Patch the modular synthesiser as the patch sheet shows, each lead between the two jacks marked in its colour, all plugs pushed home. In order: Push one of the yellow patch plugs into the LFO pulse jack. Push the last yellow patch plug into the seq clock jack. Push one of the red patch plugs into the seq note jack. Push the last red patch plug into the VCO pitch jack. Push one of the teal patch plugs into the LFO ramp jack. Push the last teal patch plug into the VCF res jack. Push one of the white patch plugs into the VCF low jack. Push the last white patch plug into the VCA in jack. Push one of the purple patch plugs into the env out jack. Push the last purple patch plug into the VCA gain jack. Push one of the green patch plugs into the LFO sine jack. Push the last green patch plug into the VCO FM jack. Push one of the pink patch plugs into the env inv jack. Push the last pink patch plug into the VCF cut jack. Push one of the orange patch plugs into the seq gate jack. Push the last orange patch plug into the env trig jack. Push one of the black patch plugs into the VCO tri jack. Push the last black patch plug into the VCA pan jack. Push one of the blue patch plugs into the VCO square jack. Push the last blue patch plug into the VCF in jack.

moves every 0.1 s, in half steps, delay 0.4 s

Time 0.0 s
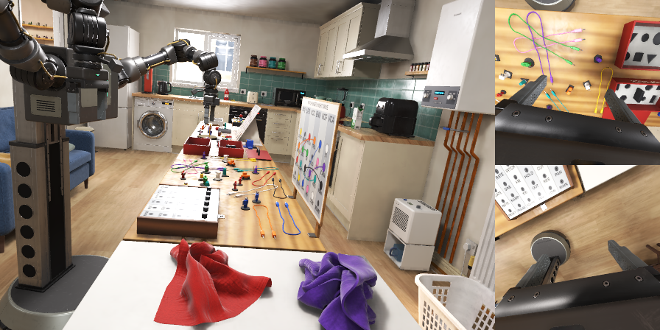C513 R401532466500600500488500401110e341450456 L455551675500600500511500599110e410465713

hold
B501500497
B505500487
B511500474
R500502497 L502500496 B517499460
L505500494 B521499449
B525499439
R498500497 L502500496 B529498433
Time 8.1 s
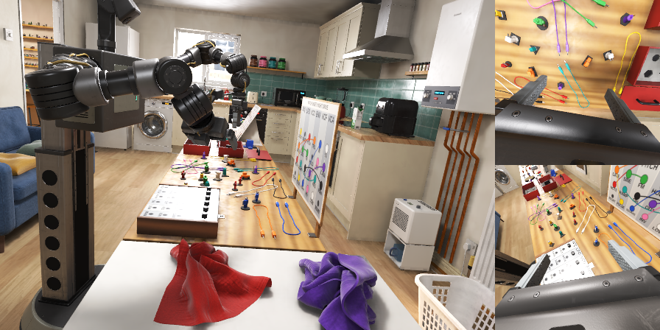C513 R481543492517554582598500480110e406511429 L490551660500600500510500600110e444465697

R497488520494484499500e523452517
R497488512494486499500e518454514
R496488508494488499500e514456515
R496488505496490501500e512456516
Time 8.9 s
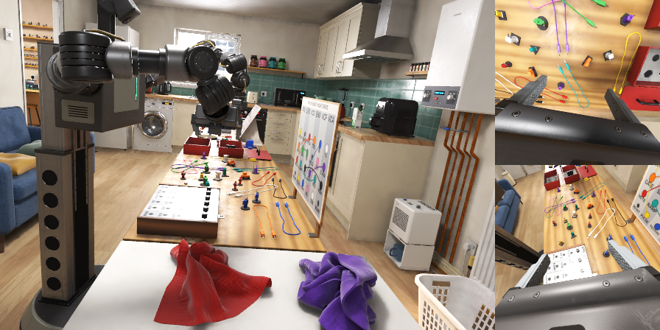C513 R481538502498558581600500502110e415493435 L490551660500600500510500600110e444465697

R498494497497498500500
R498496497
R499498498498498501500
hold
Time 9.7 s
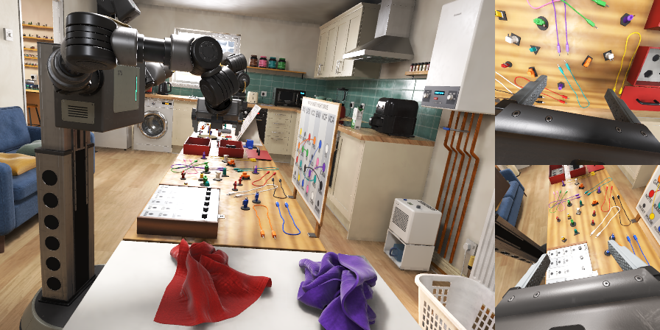C513 R480536501494561579600500508110e417486437 L490551660500600500510500600110e444465697

L495516529500498500479
L492528549500496500500
L490534563500496500460
L488546577500494500460
L488552590500494500460
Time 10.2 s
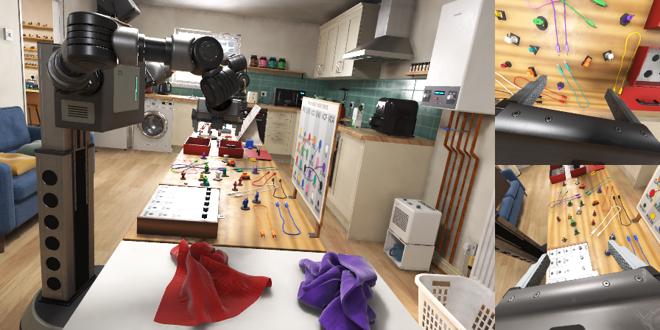C513 R480536501494561579600500508110e417486437 L489552662500600500509500600110e443466699

L484556598500494500467e464538552
L485558602500494500460
L485558602502492499500e462552552
R500498500 L483560601502492499500
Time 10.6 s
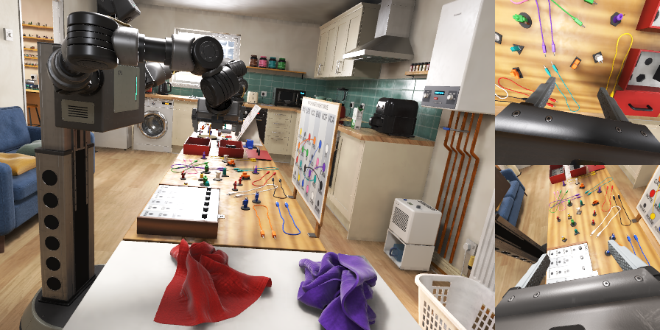C513 R480536501494561579600500508110e417486437 L487560676500600500506500600066e438473708

L484564595502494499500e467560543
L487564585500494500500e471554535
L489558568e483548523
L492548556502496499500e483536518
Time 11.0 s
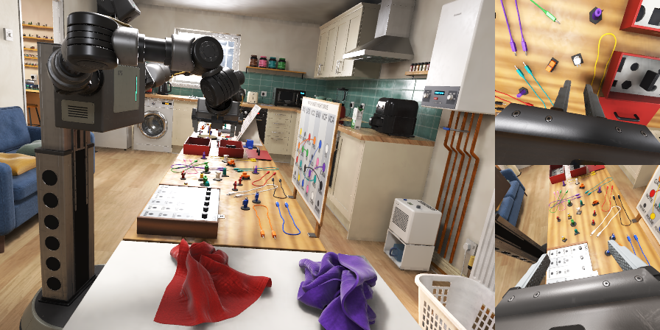C513 R480536501494561579600500508110e417486437 L484571695500600500501500600026e431482718

L495536539e491532512
L496526528
L496514515
hold
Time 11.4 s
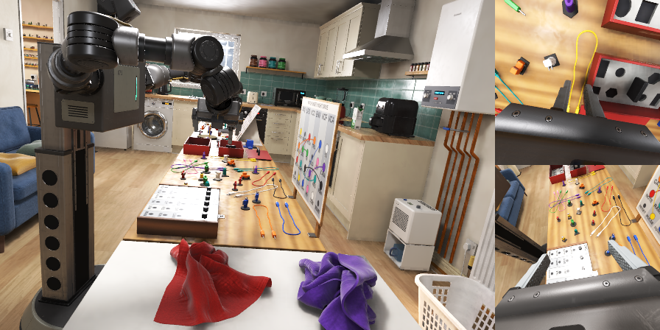C513 R480536501494562579600500508110e417486438 L482583710500600500498500600026e427491723

hold
hold
hold
hold
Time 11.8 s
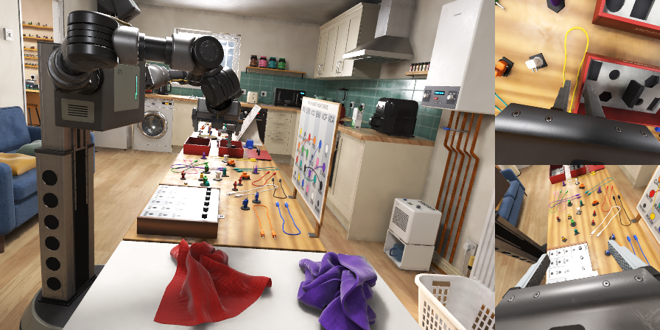C513 R480536501494562579600500508110e417485437 L481587714500600500498500600026e426495724

L504500489500494500500
L507500477500486500500
L510500467500482500500
L511500464500480500500
L509500468500482500500
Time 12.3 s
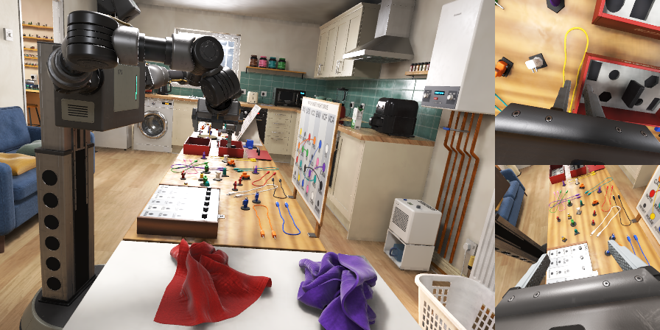C513 R480536501494562579600500508110e417485437 L481586713500600500497500600026e426494724

L506498475500486500500
L505498486
L501500494
hold
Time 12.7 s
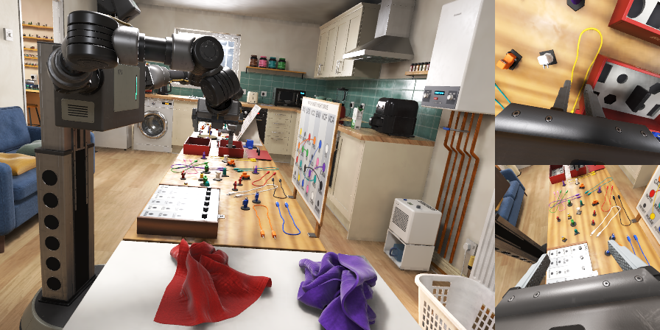C513 R480536501494561579600500508110e417485437 L483587707500600501484499599026e429494722

hold
L500500500
L500508500498500501492
L500522500
L497538500
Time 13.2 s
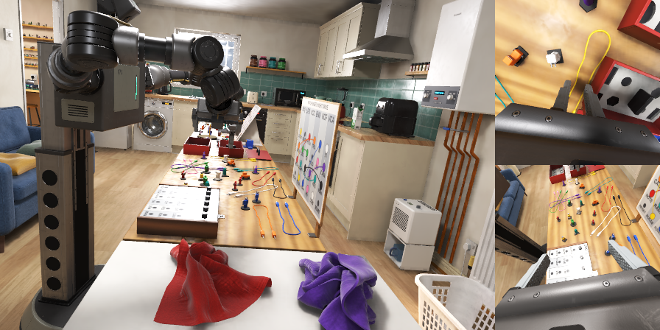C513 R480536501494562579600500508110e417485437 L484586705500600501481499598026e430494721

L498548501
L497552502
L498548501e504532499
L497540500
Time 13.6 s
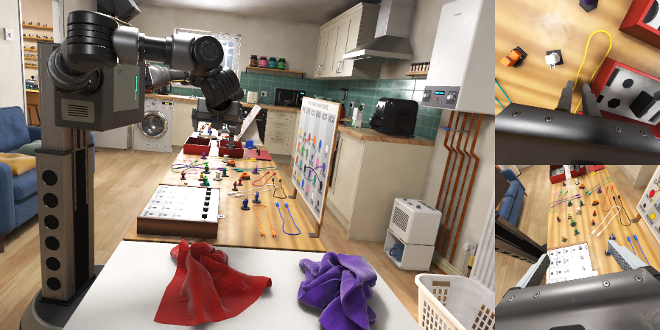C513 R480536501494562579600500508110e417485437 L484590705500600500481500598018e431496721

L500534500
L500522500
L500512500
hold
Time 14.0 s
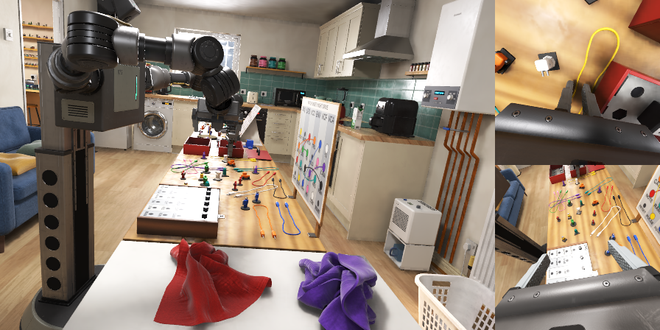C513 R480536501494562579600500508110e417486437 L483600705499600500481500598018e432502721

hold
L499500498500500500482
hold
L500500500
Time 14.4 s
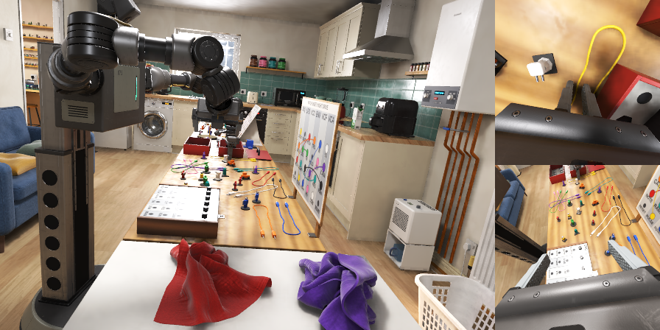C513 R480536501494562579600500508110e417486438 L483603705500600500481500598018e433503720

hold
hold
hold
hold
hold
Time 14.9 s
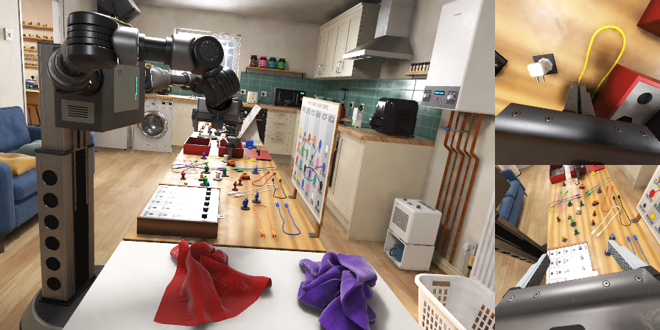C513 R480536501494562579600500508110e417486438 L483603705500600500481500598003e433503720

R501508514 L500492500
R503516533 L500482500
R506526554 L503468500502500499500
R508534567500500500497 L506460501502502496500
R507542582e529528515 L514456505505504494500
R508546590500500500495e535530519 L523452507506508491500
R507542585e535526523 L532440509509512488500
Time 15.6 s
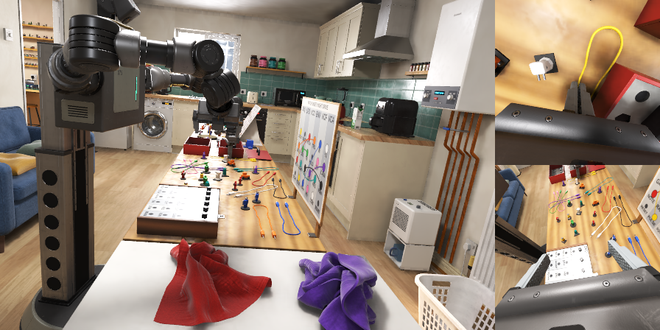C513 R481538506494562579600500508110e419488438 L484600705500600500481500598003e432502721

R507534572 L536428508509512486500
R506526554 L539414508511514484500
R503520538 L542404509511514482500e488458501
R502510519 L550398512511516479500
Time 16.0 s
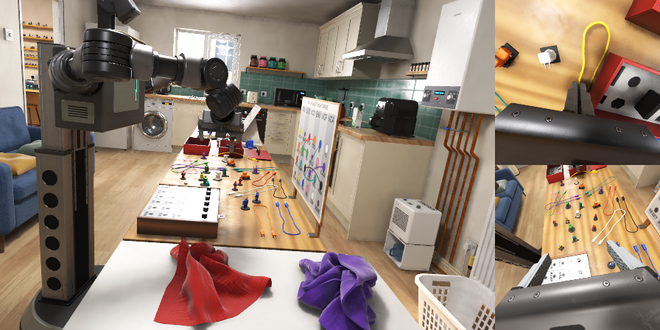C513 R482547522493562578600501508105e425494442 L487590706506600504486497599003e430498722

R500504507 L556394515515520476500
L561388514515522474500
L560380512515524471500
L557376512515522471500
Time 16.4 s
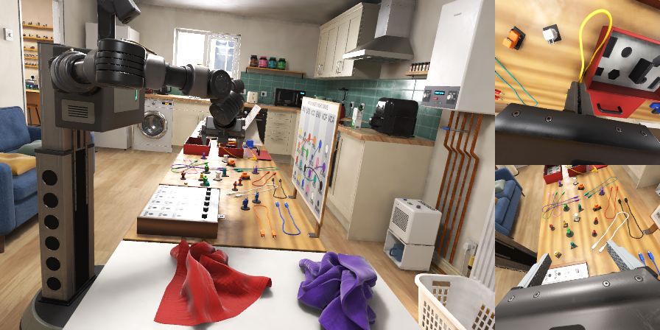C513 R483551531493562578600501508105e429497445 L496573708518598509495491599003e428491722

L553374510515522471500e480464503
L546376508515522471500e480466503
L541374504514522472500e477466503
L534374492512522473500e478470501
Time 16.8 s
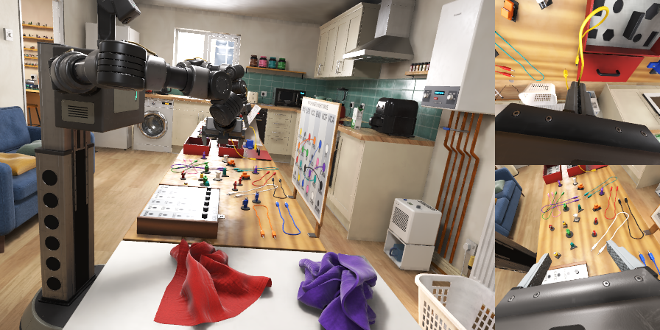C513 R483551531493562578600500508105e429497445 L507550711538591515507481598003e425485722

L528376481511522474500e482468499
L518386464507520477500
L509398453504516482500
L501410442502514486500
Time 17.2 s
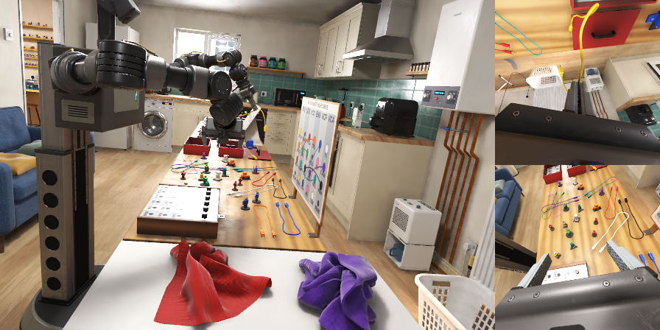C513 R483551531493562578600500508105e429497445 L515526712556581516517470594003e421478723

L497418437500514487500e489456486
L491426429500514490500e489452483
L489430420498514491500e494454479
L486444405496512495500e502454473
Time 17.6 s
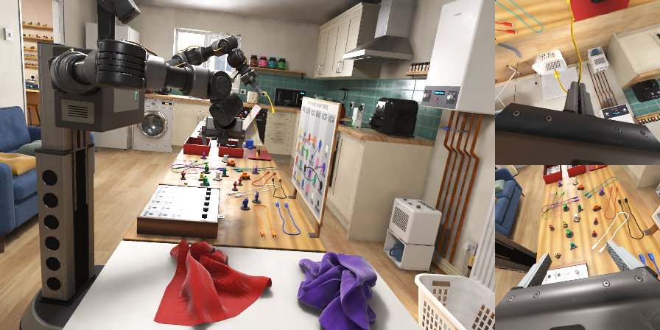C513 R483551531493562578600500508105e429497445 L518508705567574512523465591003e419474722

L482458393495510496500e503448468
L478472386493508500500e509448463
L476478383492508503500e517454459
L476482383491508504500e522458456
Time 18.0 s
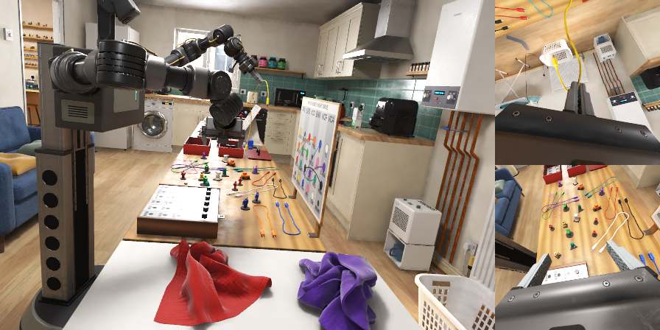C513 R483551531493562578600500508105e429497445 L516492688573568504529463588003e418463717

L476484383491508504500e515452451
L476484383491506504500e509446446
L476482385491506504500e511448442
L476482383492506503500e515456441
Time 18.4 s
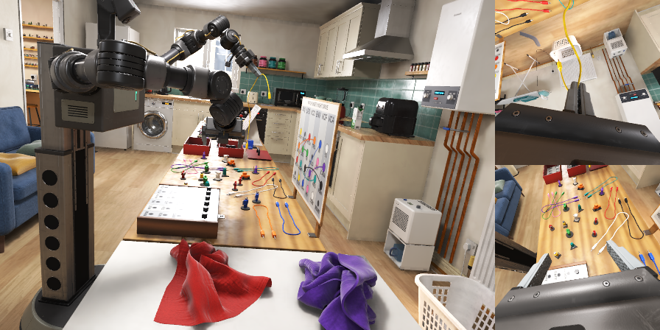C513 R483551531493562578600500508105e429497445 L512488666572569498534468588003e421454710

L476482383492508503500e520462440
L476484383492508503500e520466437
L476482383491508504500e519466435
L476482383491508504500e518468431
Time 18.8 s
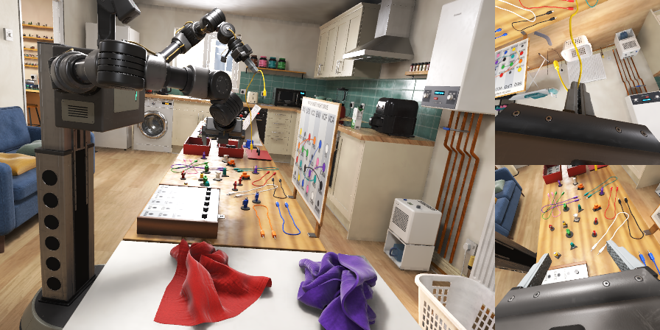C513 R483551531493562578600500508105e429497445 L507484644570571491538474589003e424444699

L476482383490506503500e517470429
L476484383491506502500e516474428
L476482383491508502500e514476426
L477482384492508503500e512478423
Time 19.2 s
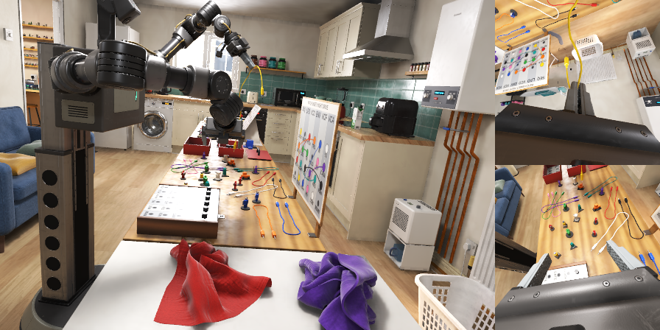C513 R483551531493562578600500508105e429497445 L503481621568572484543479588003e427437686

L476482385492508503500e518484424
L474482384492508503500
L476482385490508503500
L477482384490506503500
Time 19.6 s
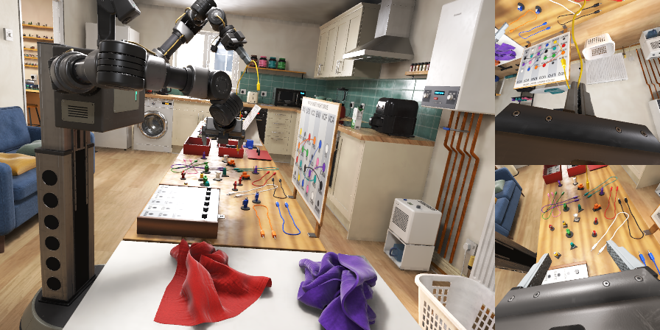C513 R483551531493562578600500508105e429497445 L498478598566572477547485587003e430432671

L476482385492506503500
L477484390494506502500e496490415
L478486399494506502500e493494425
L481486409493506500500e493496435
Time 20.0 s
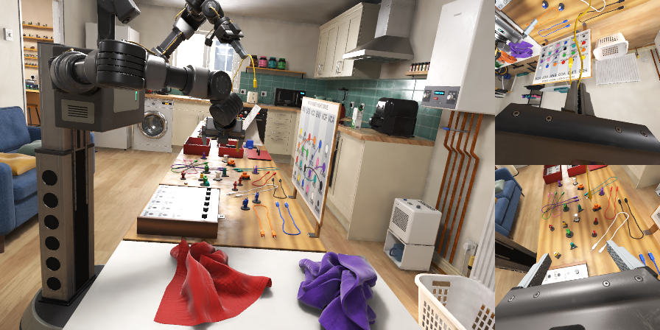C513 R483551531493562578600500508105e429497445 L494474576563572470551491585003e433430656

L482486421494506502500e495500441
L486488432494506502500e496502448
L487490440494504502500e495502454
L488492448
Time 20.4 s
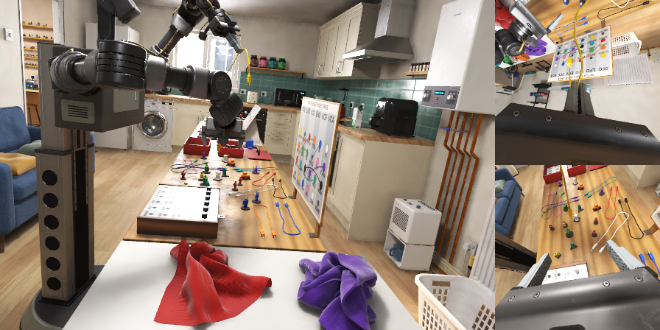C513 R483551530493562579600500508105e429497445 L490472558560572465554495584003e433429643

L490492457497502500500
L493494468497502500500
L496496478
L497498490498502501500
